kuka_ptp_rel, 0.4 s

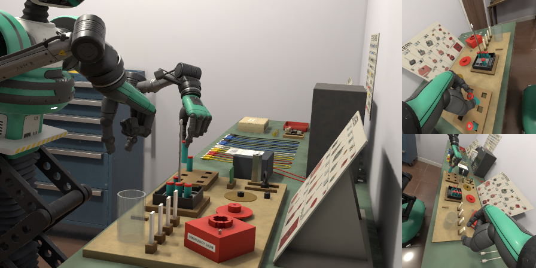R joints 43 72 -15 93 110 -93 -43, 448 -366 235, -15 8 -99, 48 88 0, 13, tips 15 27 124, 15 67 126, 7 43 74, -10 40 66, -22 39 59. L joints 32 60 -24 123 80 -70 -1, 427 161 137, -15 -14 -98, -68 73 0, 5, tips 15 -33 124, 16 -60 125, 6 -44 66, -10 -41 58, -22 -40 53. Torso joints 223. Base. Camera 800 -1215 438, -23 95 -19, 97 24 4

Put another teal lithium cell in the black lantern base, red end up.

R: PTP_REL {A1 -0.19, A2 0.18, A3 0.13, A4 0.22, A5 0.13, A6 0.12, A7 0.06}
L: PTP_REL {A1 14.99, A2 -16.43, A3 -10.77, A4 -7.22, A5 -5.81, A6 -8.15, A7 2.56}
L: GRIP(0.0)
L: SET_middle({middle_x 0.1, middle_y -1.1, middle_z -3.1})
L: SET_ring({ring_x -1.0, ring_y -0.8, ring_z -0.5})
L: SET_little({little_x -0.3, little_y -0.9, little_z -0.7})
